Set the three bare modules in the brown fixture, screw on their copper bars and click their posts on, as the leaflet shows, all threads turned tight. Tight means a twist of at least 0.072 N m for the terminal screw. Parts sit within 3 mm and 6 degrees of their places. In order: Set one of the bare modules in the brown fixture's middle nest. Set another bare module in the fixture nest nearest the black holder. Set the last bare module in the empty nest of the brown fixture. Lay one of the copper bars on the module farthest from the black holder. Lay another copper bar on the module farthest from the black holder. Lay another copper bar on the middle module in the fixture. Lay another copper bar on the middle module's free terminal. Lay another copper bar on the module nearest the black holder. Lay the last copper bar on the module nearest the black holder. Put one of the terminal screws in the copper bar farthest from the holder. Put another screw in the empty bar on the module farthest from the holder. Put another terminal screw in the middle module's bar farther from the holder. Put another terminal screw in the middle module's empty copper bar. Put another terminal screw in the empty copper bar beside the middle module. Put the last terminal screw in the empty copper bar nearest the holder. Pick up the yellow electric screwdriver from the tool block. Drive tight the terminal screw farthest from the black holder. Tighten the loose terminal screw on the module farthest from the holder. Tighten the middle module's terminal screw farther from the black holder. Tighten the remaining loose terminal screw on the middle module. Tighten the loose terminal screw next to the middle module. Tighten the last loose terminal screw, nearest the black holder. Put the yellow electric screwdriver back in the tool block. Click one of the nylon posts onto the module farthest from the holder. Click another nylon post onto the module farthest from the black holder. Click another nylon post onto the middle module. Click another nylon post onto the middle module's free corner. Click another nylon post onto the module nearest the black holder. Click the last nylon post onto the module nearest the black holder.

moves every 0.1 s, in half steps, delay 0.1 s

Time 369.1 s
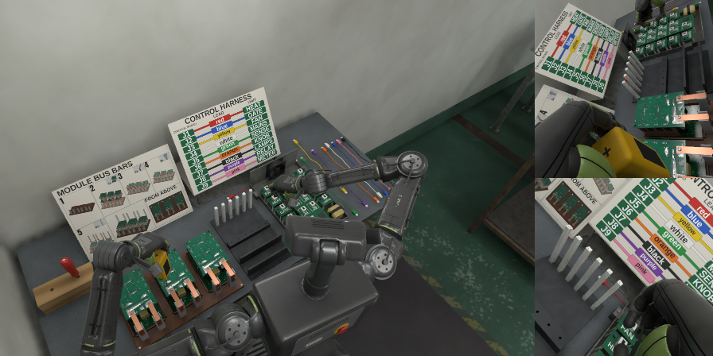C551 R529793462493600506422491562009t517530606i518564608m506543574r490540566l478539559e626726446 L437758380503600498461499408035t517479625i522429626m505429625r487436621l473434609e420751298

L508506500
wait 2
L502496500
hold
L502498500
L502504500t502458483
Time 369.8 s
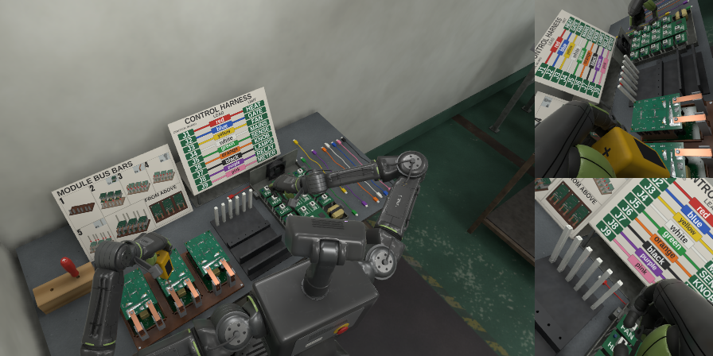C551 R529793462493600506422491562009t517530606i518564608m506543574r490540566l478539559e626726446 L438759381503600499457500410035t517479625i522429626m505429625r487436621l473434609e420751298

L502508500
L502510500
L504510499
L504506499
L502504500
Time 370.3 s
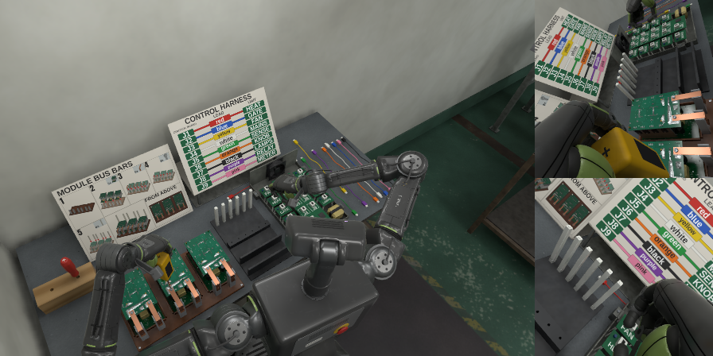C551 R529793462493600506422491562009t517530606i518564608m506543574r490540566l478539559e626726446 L438763381503600499457500410035t515479624i522429626m505429625r487436621l473434609e421752297

L502502500
L504502499
L503504497
L501508498
L502510500
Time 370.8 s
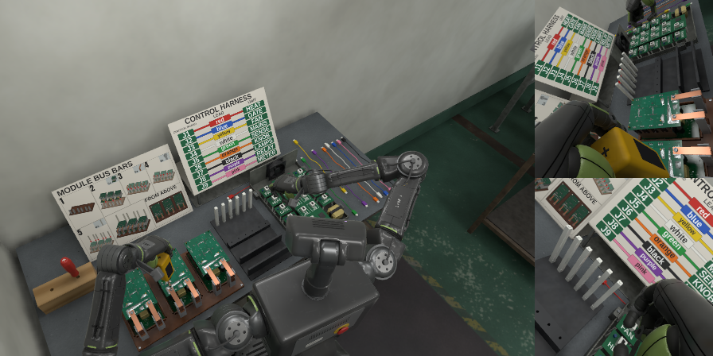C551 R529793462493600506422491562009t517530606i518564608m506543574r490540566l478539559e626726446 L438763381503600499458501409035t515479624i522429626m505429625r487436621l473434609e421753296

L502512500
hold
L500512498
L500514498
hold
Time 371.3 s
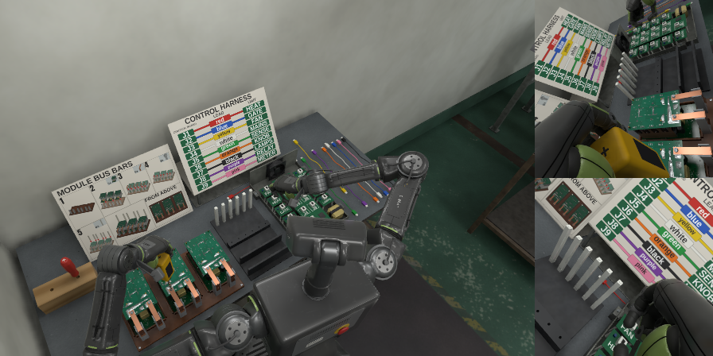C551 R529793462493600506422491562009t517530606i518564608m506543574r490540566l478539559e626726446 L438764381502600500458501409035t515479624i522429626m505429625r487436621l473434609e421753296

hold
hold
hold
hold
hold
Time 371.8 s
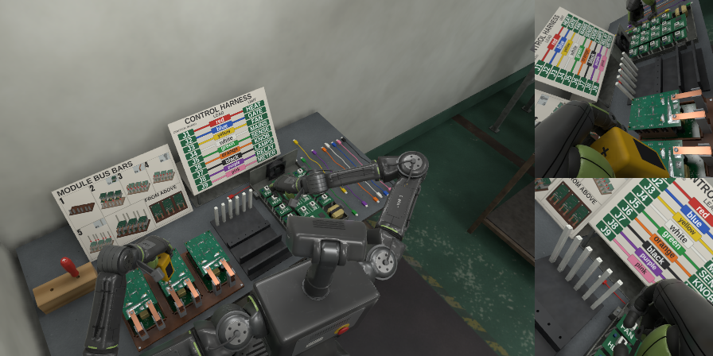C551 R529793462493600506422491562009t517530606i518564608m506543574r490540566l478539559e626726446 L438764381502600500458501409035t515479624i522429626m505429625r487436621l473434609e421753296

hold
hold
L501512498
hold
hold
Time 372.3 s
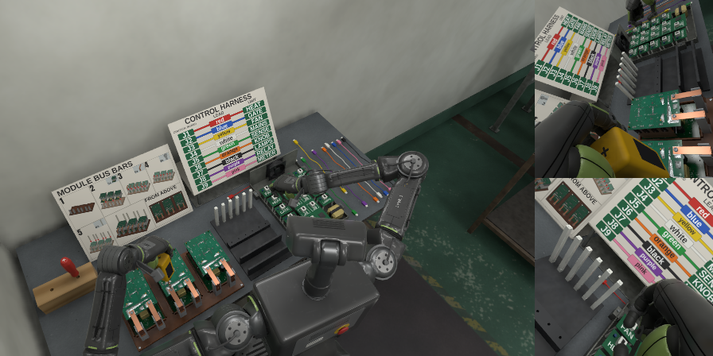C551 R529793462493600506422491562009t517530606i518564608m506543574r490540566l478539559e626726446 L438764381502600500458501409035t515479624i522429626m505429625r487436621l473434609e421753296

L500512500
Lt505459484
hold
L501512498
hold
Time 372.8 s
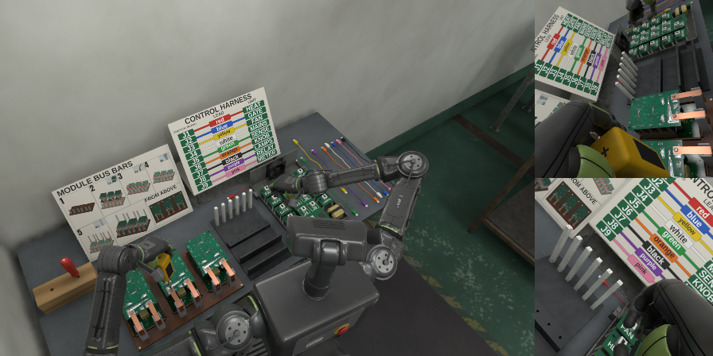C551 R529793462493600506422491562009t517530606i518564608m506543574r490540566l478539559e626726446 L438764381502600500458501409035t515479624i522429626m505429625r487436621l473434609e421753296

L501512498
hold
hold
L500512498
hold
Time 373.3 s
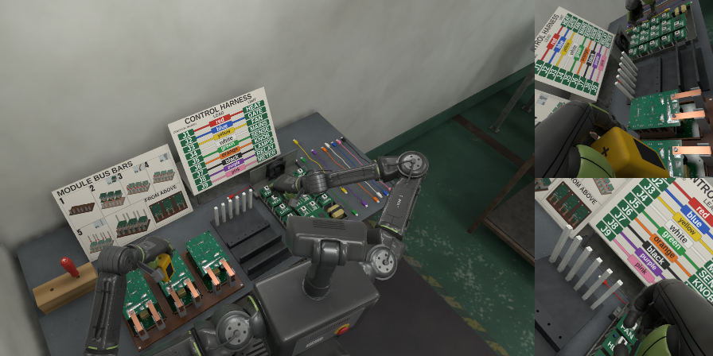C551 R529793462493600506422491562009t517530606i518564608m506543574r490540566l478539559e626726446 L438764381502600500458501409035t515479624i522429626m505429625r487436621l473434609e421753296

hold
L502512500
hold
L501512498
hold
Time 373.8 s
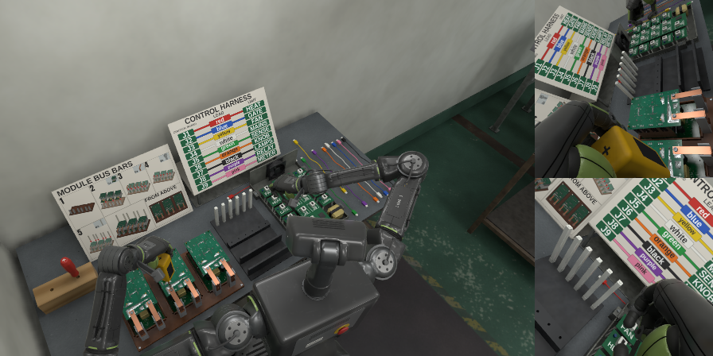C551 R529793462493600506422491562009t517530606i518564608m506543574r490540566l478539559e626726446 L438765381502600500458501409035t520479625i521428626m505430625r487436621l473434609e421753296

hold
Lt496459483
hold
Lt485459484i501528490m501508497
Lt482459484i501529490
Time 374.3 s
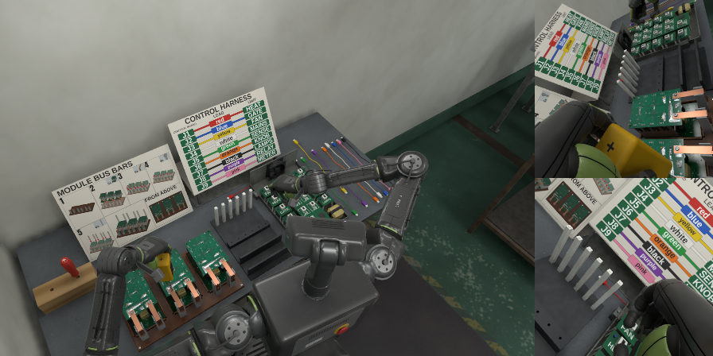C551 R529793462493600506422491562009t517530606i518564608m506543574r490540566l478539559e626726446 L438765381503600500459501409031t532478623i519428626m504435623r487436621l473434609e422753296

hold
Lt480459484
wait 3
L502510500498502500500
L502508500498498500500t480459483i503530490
L501504498498490500500
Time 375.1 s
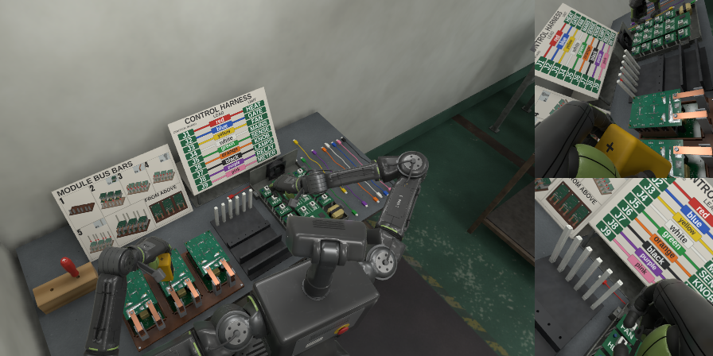C551 R529793461493600506422491562009t517530606i518564608m506543574r490540566l478539559e626726446 L438765381503600500461501408032t530478624i517428625m504434624r487436621l473434609e422753295

L501500498498482500500
L503496497498480500500i501528491
L503494497500480500500
L502492500500486500500
L502492500500492500500
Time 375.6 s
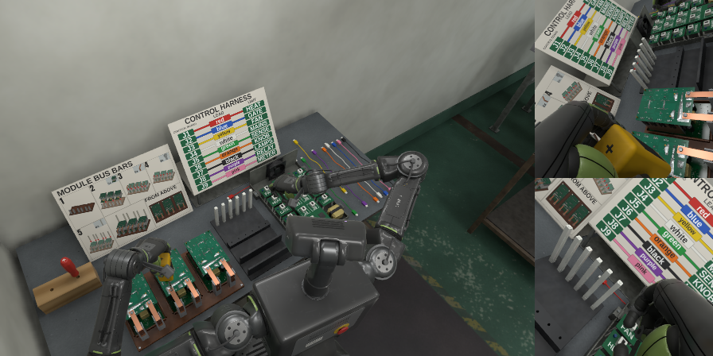C551 R529793462493600506422491562009t517530606i518564608m506543574r490540566l478539559e626726446 L438764380503600500481500402034t523479624i521427626m505431625r487436621l473434609e423754294

L502492500500494500500
L502492500500494500500e499506502
L502492500500490500500t488459482
L502492500500486500500
L501492498500482500500
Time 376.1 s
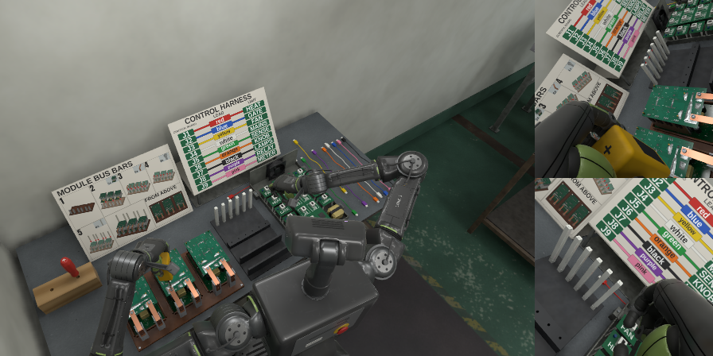C551 R529793462493600506422491562009t517530606i518564608m506543574r490540566l478539559e626726446 L438764381503600500491500400035t519479624i522427626m505430625r487436621l473434609e423755294

L501494498500482500500
L502494500500482500500
L502492500500482500500t494460483i499527491
L501492498500480500500
L501492498499480502500
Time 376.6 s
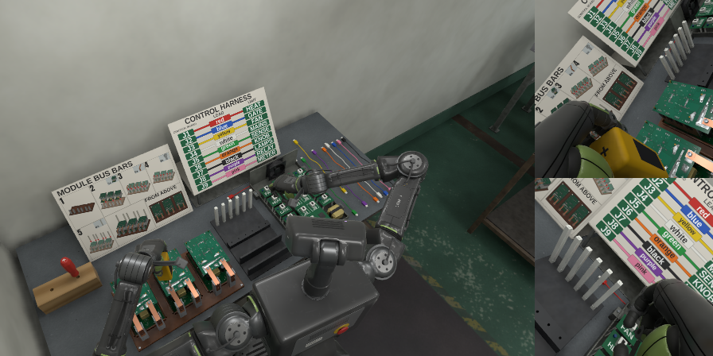C551 R529793462493600506422491562009t517530606i518564608m506543574r490540566l478539559e626726446 L438764380503600501511501401035t511478624i523428626m505428625r487436621l473434609e423755294

L501492498499482502500t498461484i497525491m500517494
L503492497500482500500
L503492497500486500500t502461485i497524492
L503492497498492500500t505461485
L503492497498496500500t508461485r500499500
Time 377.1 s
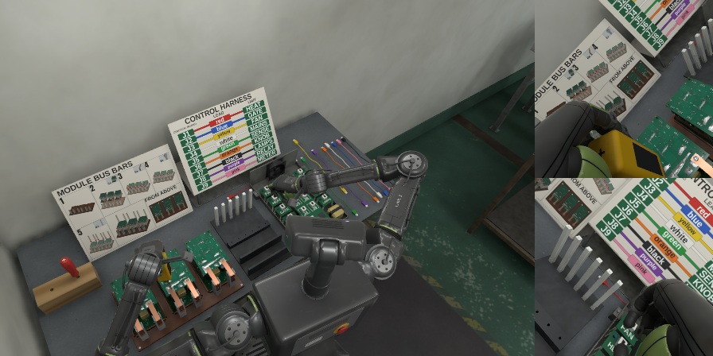C551 R529793462493600506422491562009t517530606i518564608m506543574r490540566l478539559e626726446 L438764380503600502530501405034t504478623i523430625m507427626r487436621l473434609e422754294

hold
Lt510461485
hold
Lt511460485m498518494r500501500
L504492499498498500500
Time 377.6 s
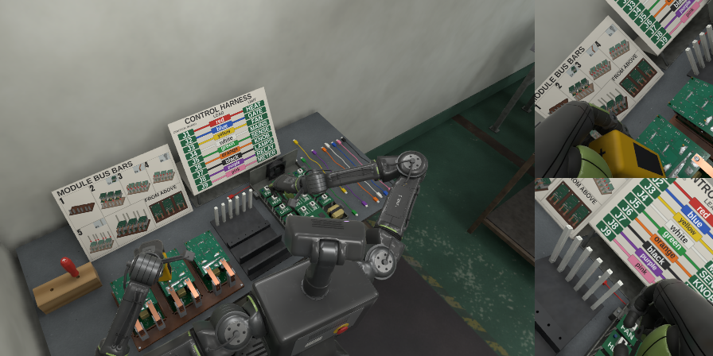C551 R529793462493600506422491562009t517530606i518564608m506543574r490540566l478539559e626726446 L438764380503600502531501405035t506478623i523430625m507427625r487436622l473434609e422754294

L504496499498496500500t513460485
L502498500498492500500
L502498500500490500500
L504496499500492500500t511459484i497525492
L504496499500494500500
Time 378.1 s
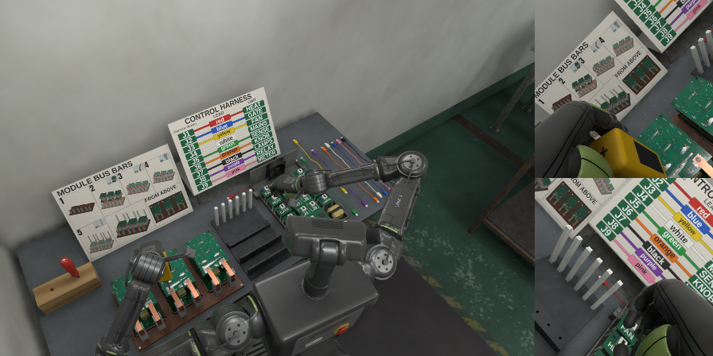C551 R529793462493600506422491562009t517530606i518564608m506543574r490540566l478539559e626726446 L438764380503600501536500407035t510479624i523429626m505428625r487436621l473434609e422753295

hold
hold
L502486500
L504476499500504500500
L509474504500514500500
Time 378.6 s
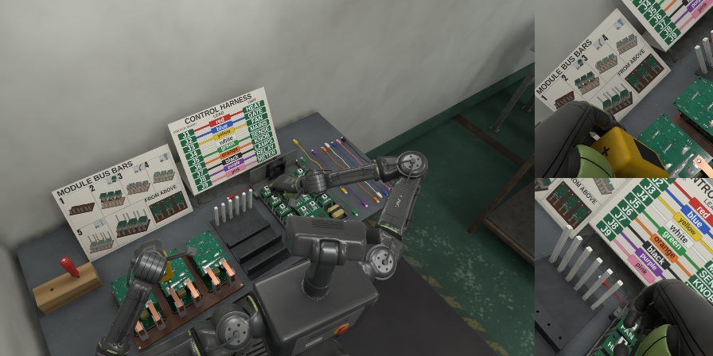C551 R529793462493600506422491562009t517530606i518564608m506543574r490540566l478539559e626726446 L438762380503600501539500408035t515479624i521428626m505429625r487436621l473434609e421752296

L514478507500524502500
L519484510502530500500
L521490509502532500500
L519494512500534500500
L519492512500534500500
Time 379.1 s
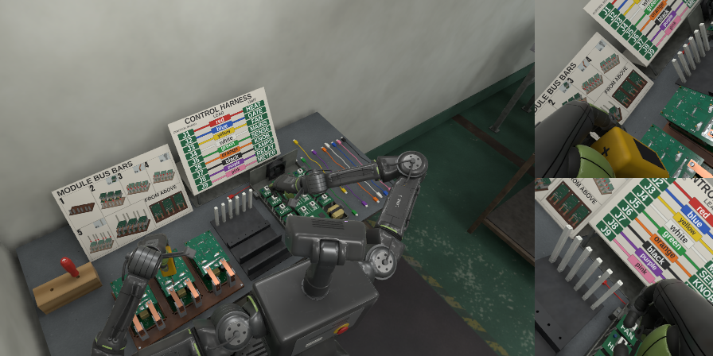C551 R529793462493600506422491562009t517530606i518564608m506543574r490540566l478539559e626726446 L441759382503600501518501402035t515479624i521428626m505429625r487436621l473434609e420751298

L521492511500534500500
L521492509501534498500
L519492510501534498500
L519492510502536500500
L521492509500536500500
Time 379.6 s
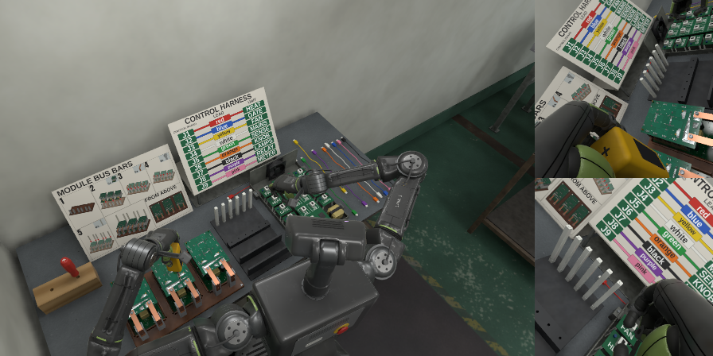C551 R529793462493600506422491562009t517530606i518564608m506543574r490540566l478539559e626726446 L446758386504600500486501401035t515479624i521428626m505429625r487437621l473434609e419748301

L521492511500532500500
L517494510500526500500
L512498505502520500500
L509504502502512500500
L506506499500506500500
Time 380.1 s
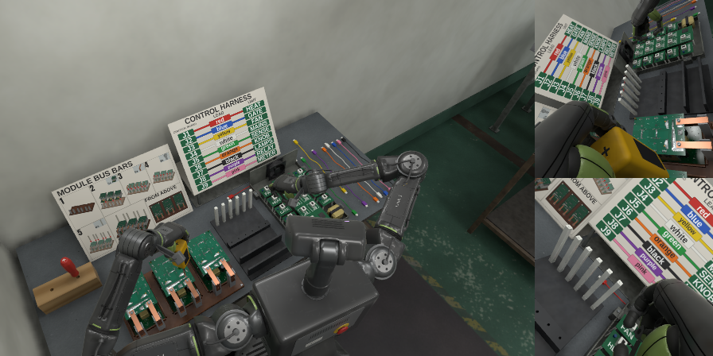C551 R529793462493600506422491562009t517530606i518564608m506543574r490540566l478539559e626726446 L450758389504600500458502409035t515479624i521428626m505429625r487437621l473434609e418746305

L503504497
hold
hold
hold
L502502500
L502510500
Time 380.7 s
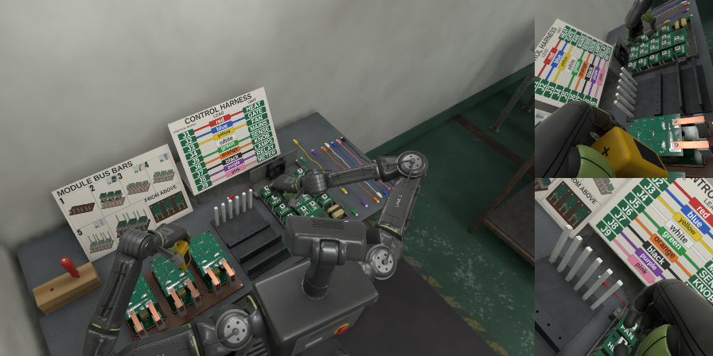C551 R529793462493600506422491562009t517530606i518564608m506543574r490540566l478539559e626726446 L450759389504600500457501410035t515479624i521428626m505429625r487437621l473434609e418746305

L502512500
L504510499
L504508499
L502504500
L502502500
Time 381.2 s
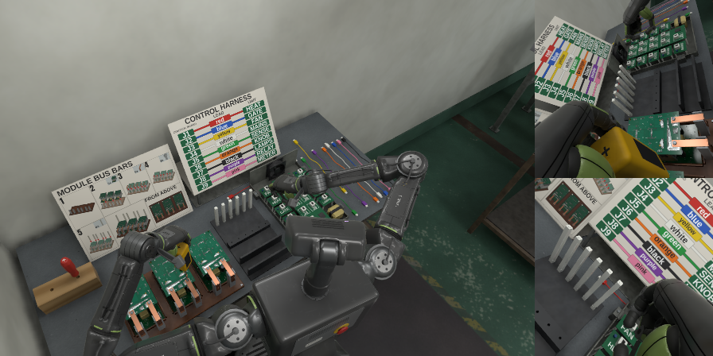C551 R529793462493600506422491562009t517530606i518564608m506543574r490540566l478539559e626726446 L450763389504600500457501410035t515479624i521428626m505429625r487437621l473434609e418747304

L501502498
L503504497
L504508499i499527491
L502510500
L501512498
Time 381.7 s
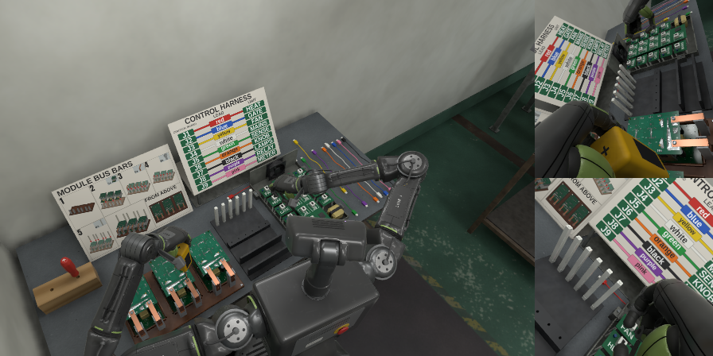C551 R529793462493600506422491562009t517530606i518564608m506543574r490540566l478539559e626726446 L451763389503600500457502410035t515479624i521428626m505429625r487437621l473434609e418747303

hold
L500512498
hold
hold
L501514498
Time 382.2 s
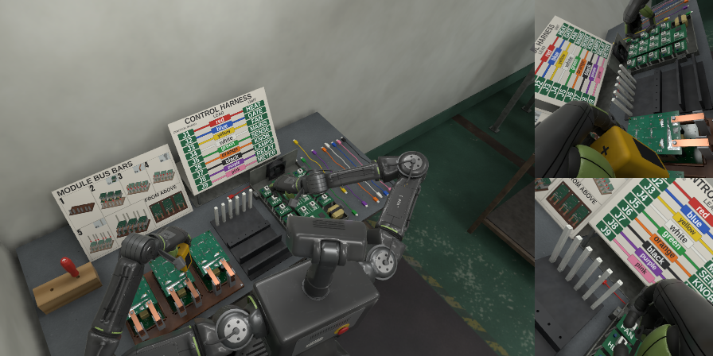C551 R529793461493600506422491562009t517530606i518564608m506543574r490540566l478539559e626726446 L451764389503600500457502410035t516479624i521428626m505429625r487437621l473434609e418748303

hold
hold
hold
hold
hold
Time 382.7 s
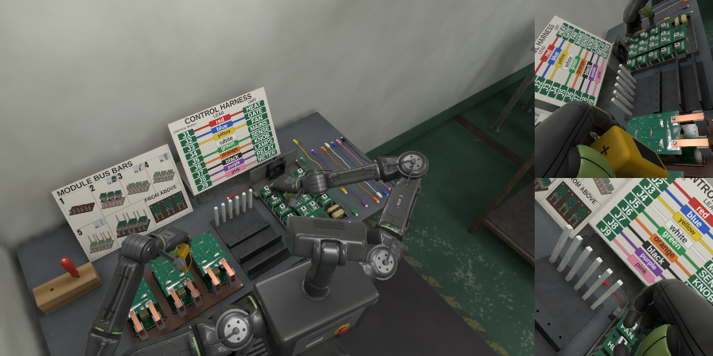C551 R529793461493600506422491562009t517530606i518564608m506543574r490540566l478539559e626726446 L451764389503600500457502410035t516479624i521428626m505429625r487437621l473434609e418748303

hold
hold
hold
L501512498
hold
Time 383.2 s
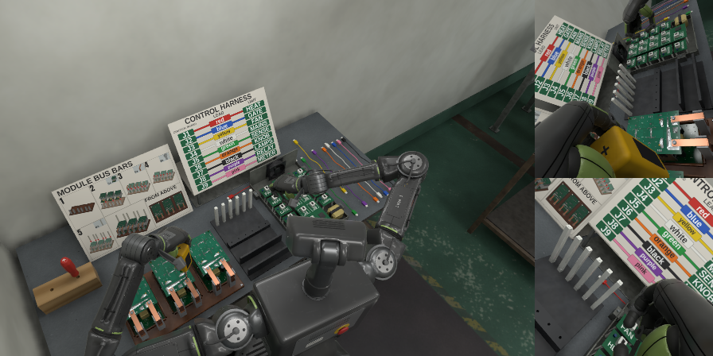C551 R529793462493600506422491562009t517530606i518564608m506543574r490540566l478539559e626726446 L451764389503600500457502410035t516479624i521428626m505429625r487437621l473434609e418748303

hold
L500512500
hold
L501512498t503459484m500515495
hold
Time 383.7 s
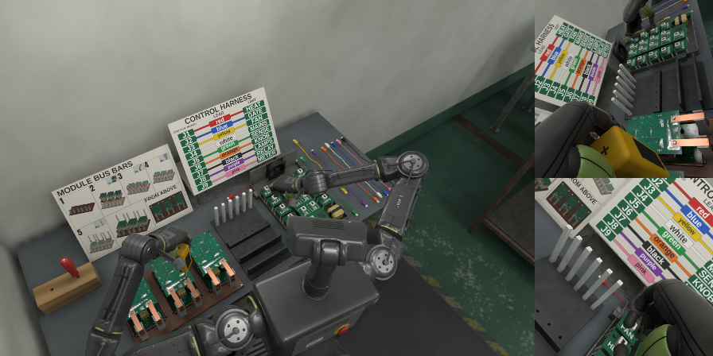C551 R529793462493600506422491562009t517530606i518564608m506543574r490540566l478539559e626726446 L451764389503600500457502410035t516479624i521428626m505429625r487437621l473434609e418748303

L501512498
hold
hold
hold
hold
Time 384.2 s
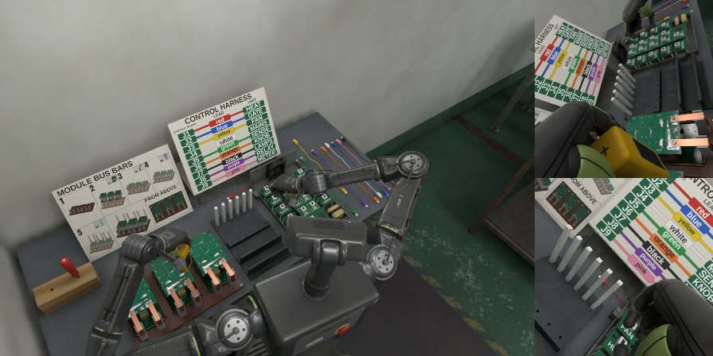C551 R529793462493600506422491562009t517530606i518564608m506543574r490540566l478539559e626726446 L451764389503600500457502410035t515479624i521428626m504429625r487436621l473434609e418748303

hold
L501510498
L501512498
hold
Lt499459484i500528490m501513495
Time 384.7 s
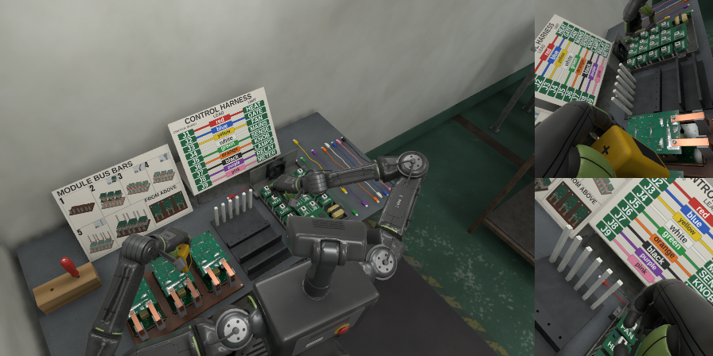C551 R529793462493600506422491562009t517530606i518564608m506543574r490540566l478539559e626726446 L451765389503600500457502410035t519479624i520428626m504431625r487437621l473434609e418748303

hold
Lt494458484i501528490
hold
Lt487458484i502529490m500509497
Lt484458483
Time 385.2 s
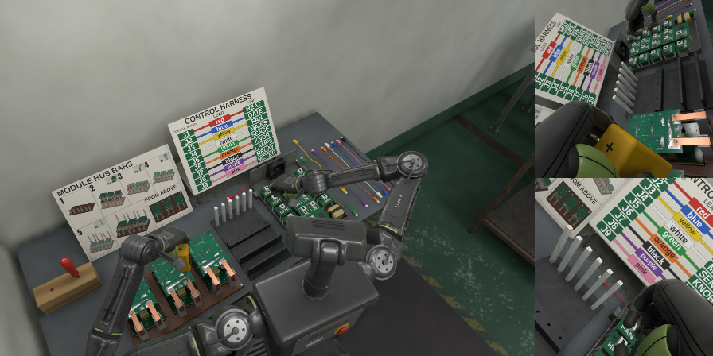C551 R529793462493600506422491562009t517530606i518564608m506543574r490540566l478539559e626726446 L450765389504600500459502409033t529479624i519428626m504434623r487437621l473434609e418748303

Lt483458483m501508497
hold
hold
hold
L503510497498504500500
L503508497498498500500t482458483
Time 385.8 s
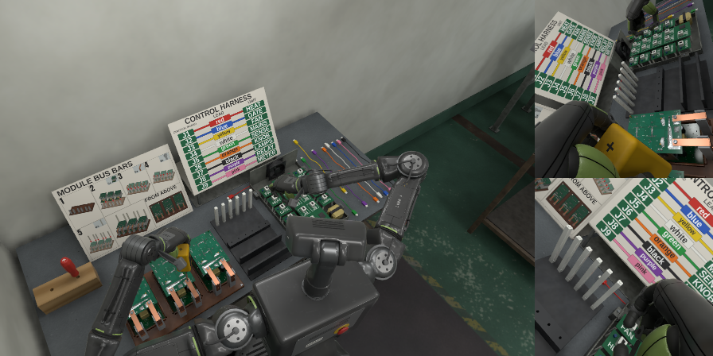C551 R529793462493600506422491562009t517530606i518564608m506543574r490540566l478539559e626726446 L450765389504600500460502408033t528479624i520428626m505434624r487437621l473434609e418748302

L503504497500490500500
L503498497500484500500
L504496499500480500500
L502492500500482500500t485458482i500528490
L502492500500486500500
